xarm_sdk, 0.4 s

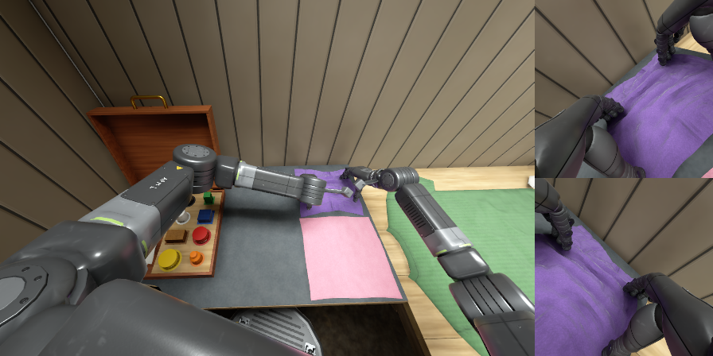R 614 -137 839, 6 8 -100, 85 51 9, 93, tips 15 -7 125, 21 101 126, 4 101 125, -12 101 122, -28 100 105. L 529 9 839, 10 -3 -99, -98 -19 -9, 94, tips 16 5 123, 21 -104 124, 4 -104 126, -12 -104 122, -28 -103 103. Base. Head 18 48. Camera 74 24 1429, 62 21 -75, 31 -95 -1
right.set_servo_cartesian([613.5, -137.2, 838.9, 174.7, -1.9, 121.0])
right.set_gripper_position(821)
right.move_thumb(15.2, -6.6, 124.6)
right.move_index(21.3, 100.9, 125.8)
right.move_middle(4.0, 101.4, 125.2)
right.move_ring(-12.3, 101.2, 121.6)
right.move_little(-28.0, 99.8, 104.8)
left.set_servo_cartesian([528.9, 8.9, 839.1, -174.6, -2.7, -79.2])
left.set_gripper_position(832)
left.move_thumb(15.5, 5.0, 123.3)
left.move_index(21.4, -103.7, 124.4)
left.move_middle(4.0, -104.2, 125.7)
left.move_ring(-12.2, -104.4, 122.1)
left.move_little(-28.0, -103.1, 103.0)
base.move(0.0, 0.0, 0.0)
head.move(18.1, 48.1)

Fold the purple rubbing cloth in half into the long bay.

right.set_servo_cartesian([612.6, -138.0, 845.7, 174.4, -1.9, 121.0])
right.set_gripper_position(605)
right.move_thumb(15.4, 6.9, 124.2)
right.move_index(21.3, 89.2, 125.0)
right.move_middle(4.0, 87.1, 125.2)
right.move_ring(-12.3, 87.0, 121.6)
right.move_little(-27.9, 87.4, 109.2)
left.set_servo_cartesian([529.8, 9.4, 852.1, -174.5, -2.7, -79.2])
left.set_gripper_position(590)
left.move_thumb(15.1, -8.0, 124.8)
left.move_index(21.3, -86.6, 125.5)
left.move_middle(4.0, -91.6, 125.7)
left.move_ring(-12.2, -92.6, 121.6)
left.move_little(-27.8, -90.3, 108.7)
base.move(0.1, 0.0, 0.0)
